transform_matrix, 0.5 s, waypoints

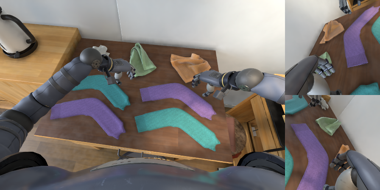R 441 -267 895, 0 0 -100, 83 56 0, 45, tips 15 17 124, 21 77 126, 4 77 125, -12 77 122, -27 79 109. L 497 82 895, 0 0 -100, -55 83 0, 45, tips 15 -17 124, 21 -77 126, 4 -77 125, -12 -77 122, -27 -80 109. Base. Head 0 62. Camera 114 0 1456, 47 0 -88, 0 -100 0
right matrix: -0.561 0.828 0.001 0.441 0.828 0.561 -0.003 -0.267 -0.003 -0.001 -1.000 0.895; gripper: 0.045; thumb: 0.015 0.017 0.124; index: 0.021 0.077 0.126; middle: 0.004 0.077 0.125; ring: -0.012 0.077 0.122; little: -0.027 0.079 0.109
left matrix: -0.832 -0.554 0.001 0.497 -0.554 0.832 0.001 0.082 -0.002 0.000 -1.000 0.895; gripper: 0.045; thumb: 0.015 -0.017 0.124; index: 0.021 -0.077 0.126; middle: 0.004 -0.077 0.125; ring: -0.012 -0.077 0.122; little: -0.027 -0.080 0.109
base: 0.000 0.000 0.000
head: 0.000 1.082

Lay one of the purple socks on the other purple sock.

right matrix: -0.690 0.724 0.005 0.393 0.724 0.690 0.000 -0.301 -0.003 0.003 -1.000 0.868; gripper: 0.046; thumb: 0.015 0.016 0.124; index: 0.021 0.077 0.125; little: -0.027 0.080 0.109
left matrix: -0.963 -0.271 0.000 0.475 -0.271 0.963 0.004 -0.001 -0.001 0.004 -1.000 0.868; thumb: 0.015 -0.016 0.124; index: 0.021 -0.077 0.125
